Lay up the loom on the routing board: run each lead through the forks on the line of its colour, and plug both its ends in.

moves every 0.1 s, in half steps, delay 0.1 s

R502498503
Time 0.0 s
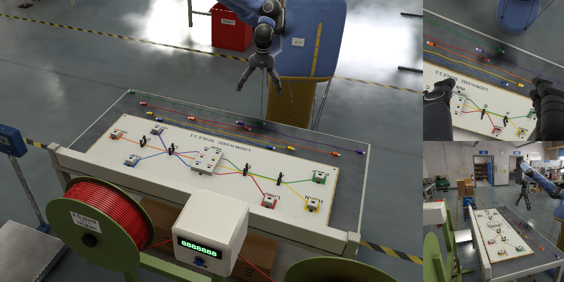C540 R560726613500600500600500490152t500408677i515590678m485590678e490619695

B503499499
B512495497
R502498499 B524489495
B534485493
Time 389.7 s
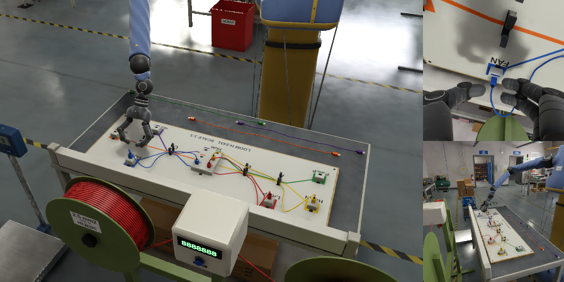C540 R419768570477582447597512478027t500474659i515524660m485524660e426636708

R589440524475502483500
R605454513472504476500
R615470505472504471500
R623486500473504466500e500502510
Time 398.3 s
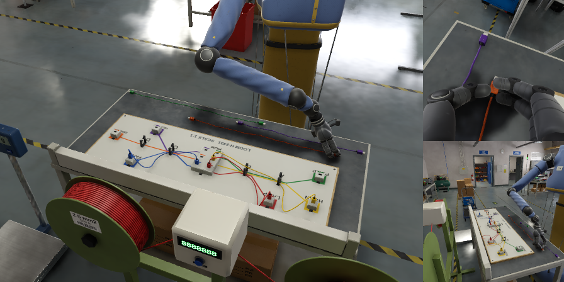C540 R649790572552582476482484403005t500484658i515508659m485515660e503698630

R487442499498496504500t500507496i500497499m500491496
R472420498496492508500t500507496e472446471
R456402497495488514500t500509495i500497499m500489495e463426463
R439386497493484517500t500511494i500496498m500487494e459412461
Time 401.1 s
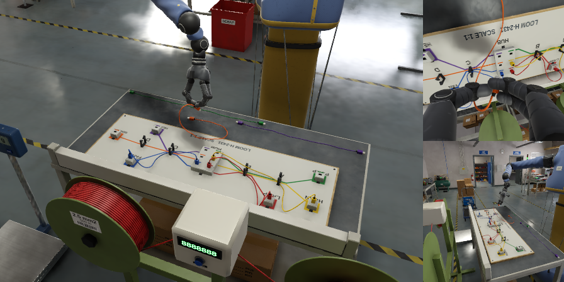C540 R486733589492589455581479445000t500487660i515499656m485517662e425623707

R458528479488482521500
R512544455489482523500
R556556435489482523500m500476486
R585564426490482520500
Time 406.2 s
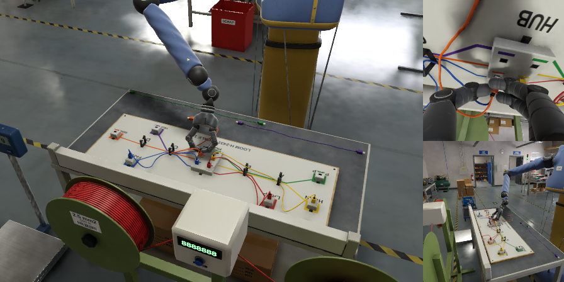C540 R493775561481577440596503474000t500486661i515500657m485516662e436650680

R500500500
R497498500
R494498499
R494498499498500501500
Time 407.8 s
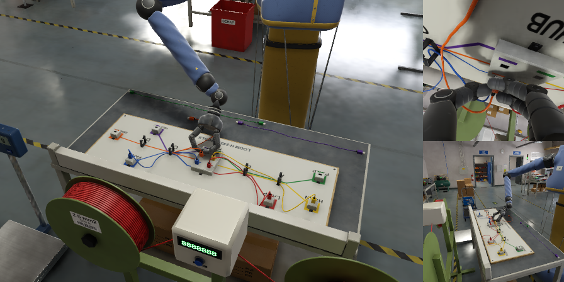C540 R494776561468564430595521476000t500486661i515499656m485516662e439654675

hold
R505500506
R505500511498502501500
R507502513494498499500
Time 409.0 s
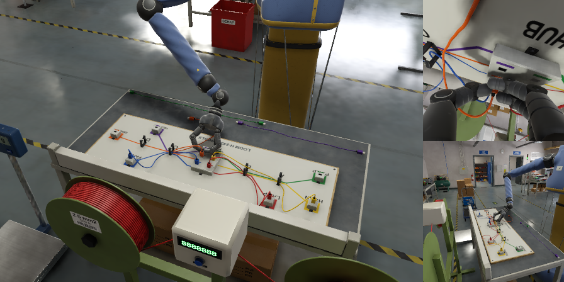C540 R495777562467563429594521475000t500486661i515499656m485516662e439656675

hold
R502498499508500497500
R502496499515500494500
R501496502519500491500
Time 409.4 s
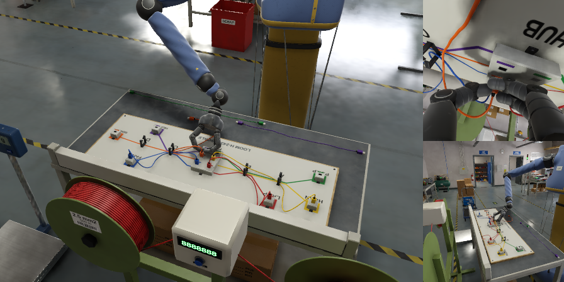C540 R494777562468566432595520475000t500486661i515499656m485516662e439655676

R502496503520500490500
R501498502525500490500
R500498500525500490500t500514491i500497498m500479487e504492482
R499500498521498492500
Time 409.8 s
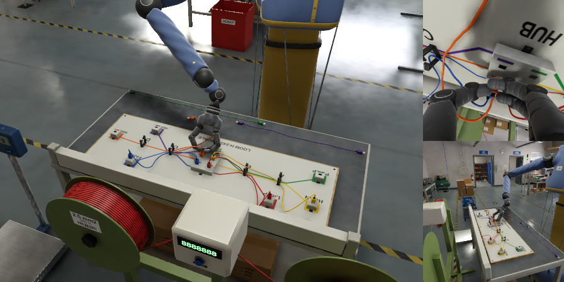C540 R495777562473578443596517478000t500486661i515499656m485516662e438654677

R499502498515496494500t500515490i500496497
R500506500506502495500t500517489i500495496m500477485
R500510503498506497500
R500514503502500503500
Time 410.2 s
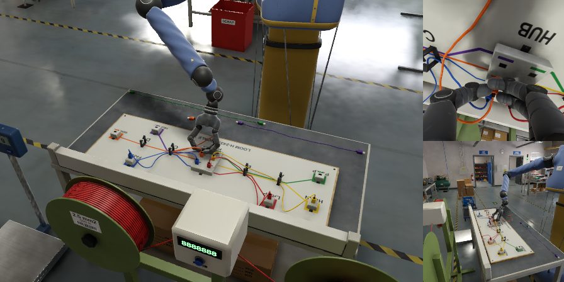C540 R494777562477583449597514480000t500486660i515499656m485516662e439653675

R500514500507494507500m500477486
R500514497505496504500
R502516499500502500500
R500514500t500519487m500480491
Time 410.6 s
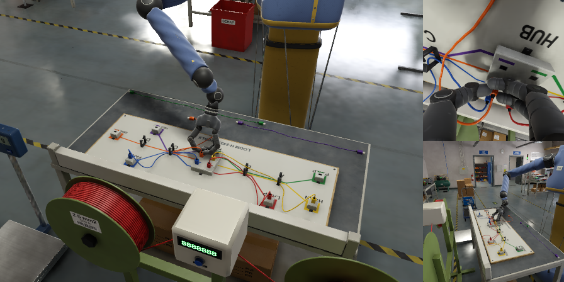C540 R494778562476583450597516481000t500486660i515499656m485516661e439653674

hold
R502508499500500500500
hold
hold
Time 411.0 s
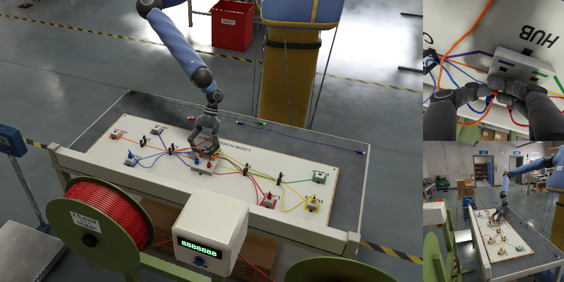C540 R494779562477583449597515480000t500486660i515498656m485516661e439654674

R503500500
R504496502500500500500t500514490i500496497m500484493
R503494500t500505497i500499499m500494498
Rt500499500i500501500m500500499
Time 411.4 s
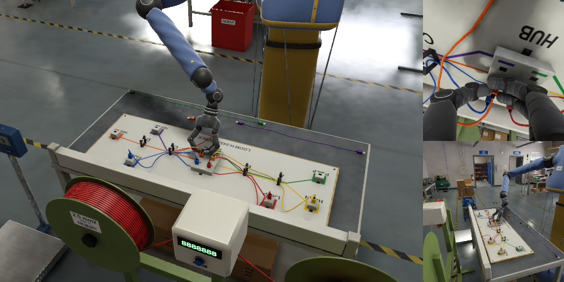C540 R494779563477583449597515480000t500486661i515499656m485516662e439653675

Rt500497500i500502500m500502500
Rt500496500i500503500m500504500
Rt500495500i500505500m500505500
Rt500491499i500518502m500511499
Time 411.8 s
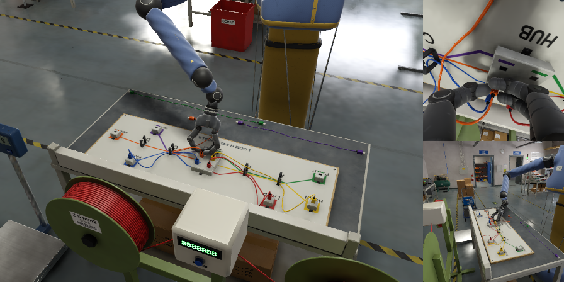C540 R494778562477583449597515480004t500483661i515501656m485518662e439653675

Rt500494498i500518503m500511498
Rt500497498i500515503m500511499
Rm500509500
R503498500500500500500i500503501
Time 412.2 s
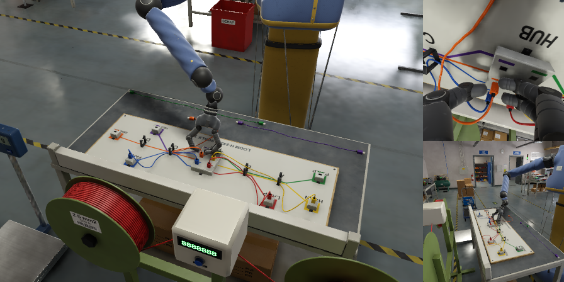C540 R494778563477583449597515480024t500477659i515518659m485528659e439653675

Ri500502501m500502501
Rm500500501
hold
Rm500499501
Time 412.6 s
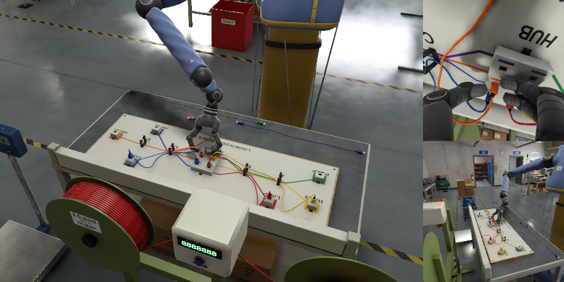C540 R494778563477583449597514480025t500477658i515521660m485529659e439653675

Ri500501500m500498501
R504492505m500496500
R507484513m500495500
R512468523m500495500
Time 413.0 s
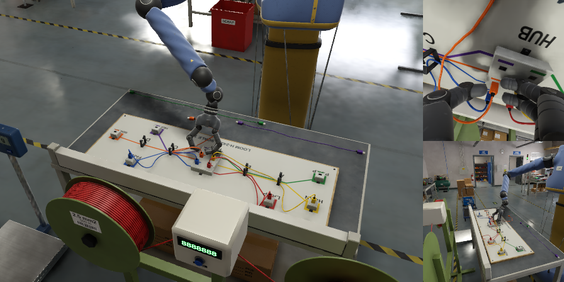C540 R494778563477583449597514480024t500477658i515521660m485526660e438653675

R517454534501500502500i500499500m500500499
R524442537504494502500t500503499i500497499m500499499e487472512
R530440530508486504500t500499500i500501500m500498500
R531446512514474505500t500499500i500501500
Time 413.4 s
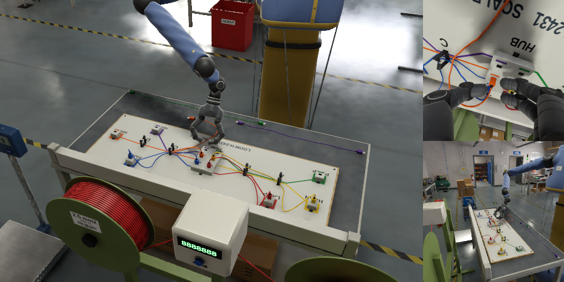C540 R498768570478584450597516484021t500478658i515520660m485524659e436649678

R533456494519466506500
R533462474524458505500
R532468462526454506500
R532470459529452506500e522476432
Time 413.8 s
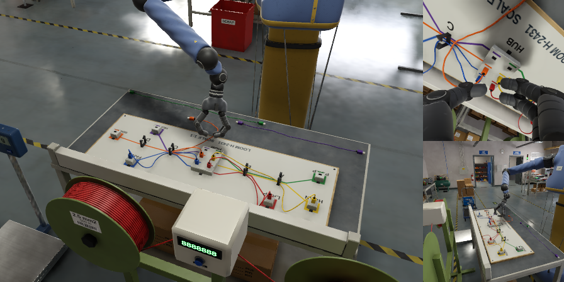C540 R505759568488589457597520513022t500477658i515521660m485522660e436644674

R534470458527452507500e528474423
R536468457527450507500
R534470458527450507500
R535472457527452507500
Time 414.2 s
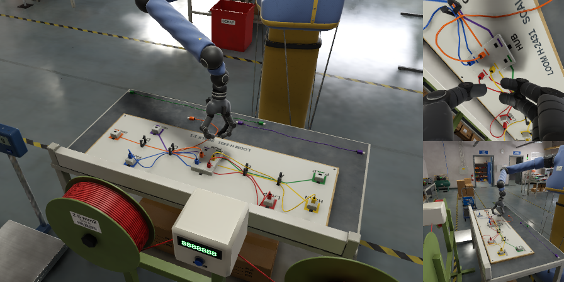C540 R512754559496596472584518551022t500477658i515522660m485522660e442639659

R537480456527454507500
R542496449527454507500
R548518443525456507500e584484387
R551540441519462506500e592484389
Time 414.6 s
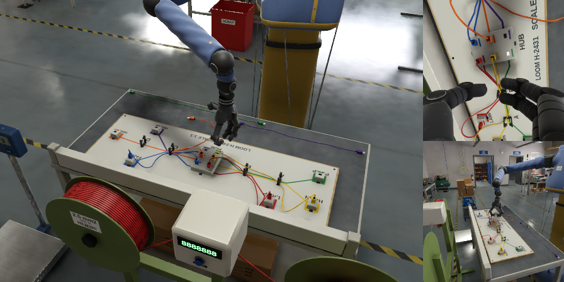C540 R520752549498600490560509580022t500477658i515522660m485522660e453636639

R548552443516470505500e594500402
R537554459511478505500e577524432
R524548475507486503500e555530457
R510534490
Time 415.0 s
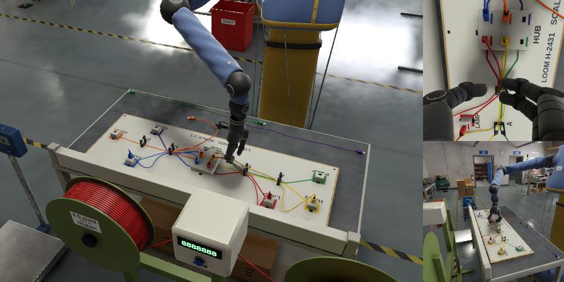C540 R528764538496600501541500591022t500477658i515522660m485522660e472635619

R504518499498498501500
R504506502
R504500502
hold
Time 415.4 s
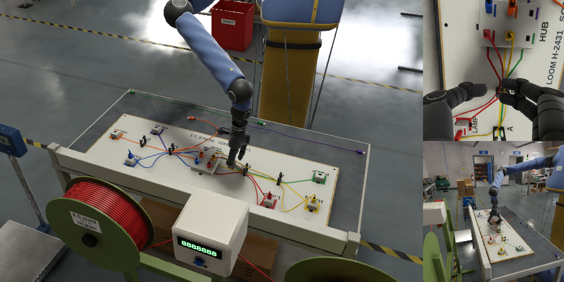C540 R529768537496600502540500592022t500477658i515522660m485522660e476638616

hold
hold
hold
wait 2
R502496503
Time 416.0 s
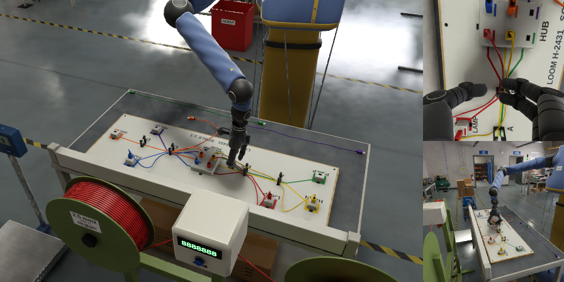C540 R529768537495600501540500592022t500477658i515522660m485522660e476638616

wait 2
R502504503
R504514505501500502500
R505522506
R506524505
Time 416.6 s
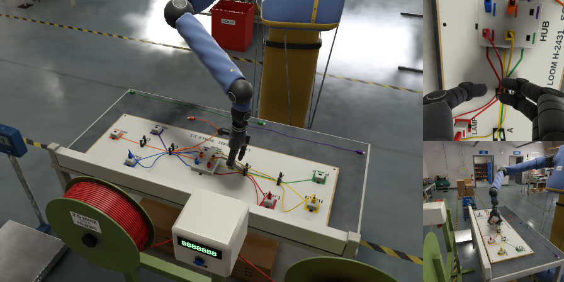C540 R529770537495600502540500592022t500477658i515522660m485522660e476639616

R504524505500500500500
R501524502
R501524502
R504524502
